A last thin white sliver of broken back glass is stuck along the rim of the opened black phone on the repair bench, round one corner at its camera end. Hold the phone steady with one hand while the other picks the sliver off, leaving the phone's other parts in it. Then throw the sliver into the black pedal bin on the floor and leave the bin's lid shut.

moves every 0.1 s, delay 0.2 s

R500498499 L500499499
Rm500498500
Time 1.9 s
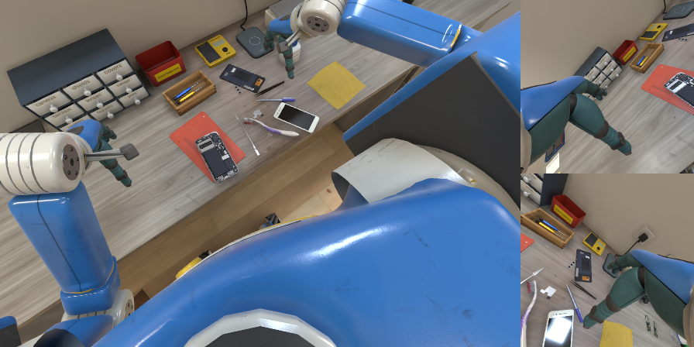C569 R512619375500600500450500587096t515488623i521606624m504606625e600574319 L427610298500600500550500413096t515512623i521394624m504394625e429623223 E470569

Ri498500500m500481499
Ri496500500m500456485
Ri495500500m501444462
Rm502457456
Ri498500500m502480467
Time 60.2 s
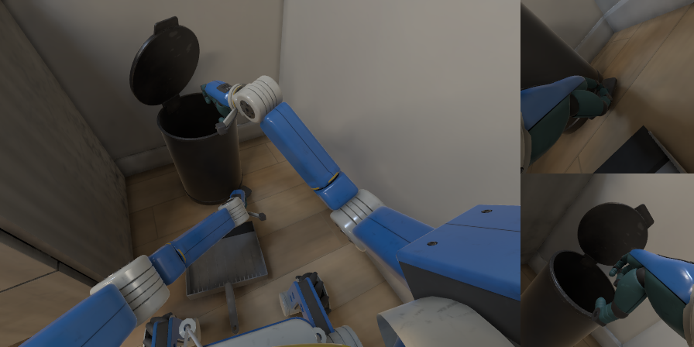C550 R469598384471589536444454568033t515513609i515580611m506544574e554610307 L481695367500600509513509401000t533422594i529392622m505459564e445613274 E485550

R533501460 L497503498
R533501460 L496497499i500507502
R534500459 L497492500i499507502
R532499461 L498487501
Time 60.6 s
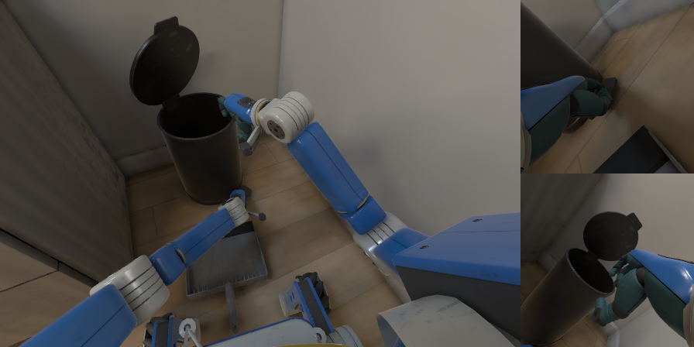C550 R485598365471589536444454569033t515513609i515580611m506544574e569617294 L481695366500600509513508401000t533422594i530392622m505459564e444612274 E485550

R521499473 L499484502
R509499488 L499483502i499502501
L500484502i499501500
L500483502i499500500
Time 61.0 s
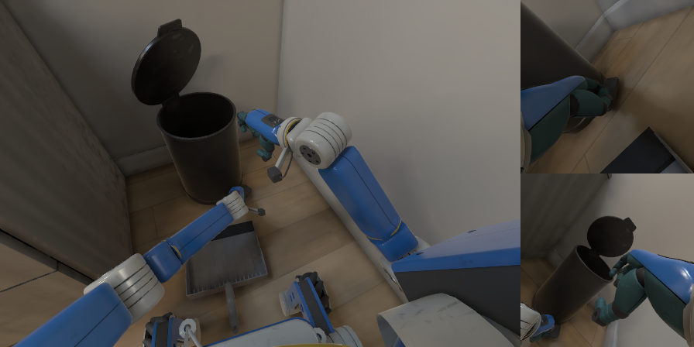C550 R495598353471589536444454569033t515513609i515580611m506544574e576620286 L480691366499600506513506401000t533422594i529398624m505459564e442612274 E485550

L501476496i500494498
L501468488i501492498e478503493
L502465479i501493498e474505488
L503467473e476507485
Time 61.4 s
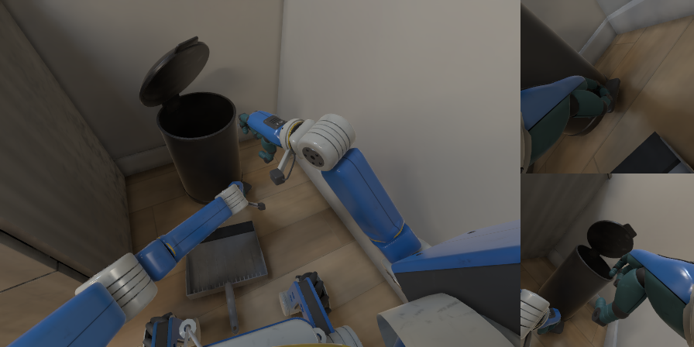C551 R495598352471589535444454569033t515513609i515580611m506544574e577620286 L480684366499600505513505401000t533422594i528398624m505459564e438612274 E485550

L504470469i500498499e480508484
L504470468
L504469469
L504471470
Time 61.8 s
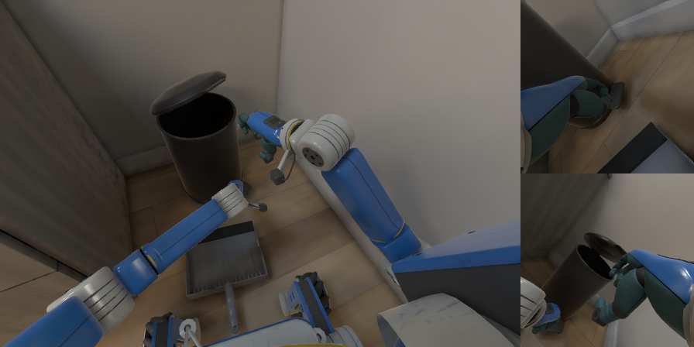C550 R495598352471589535443454569033t515513609i515580611m506544574e577620286 L481671356499600505513505401000t533422594i529391622m505459564e428615268 E485550

L502480480
L501491491
hold
hold
